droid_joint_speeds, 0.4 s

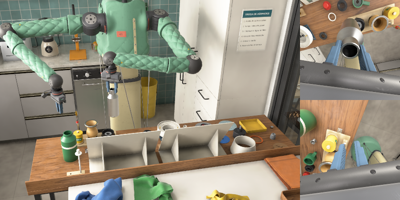R joints 45 91 -78 130 68 -65 103, 451 -509 1032, 0 0 -100, -87 -50 0, 21. L joints 74 13 -85 114 76 -98 69, 547 -175 1189, 0 1 -100, -51 -86 0, 38. Torso joints 934. Base. Camera 2303 -352 2081, -85 20 -48, 23 97 1

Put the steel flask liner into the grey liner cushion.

[0.00, 0.00, 0.00, 0.00, 0.00, -0.01, 0.00, 0.81, -0.21, -0.15, -0.24, -0.07, -0.26, 0.14, 0.12, 0.74, -0.002, 0.000, 0.000, 0.000]
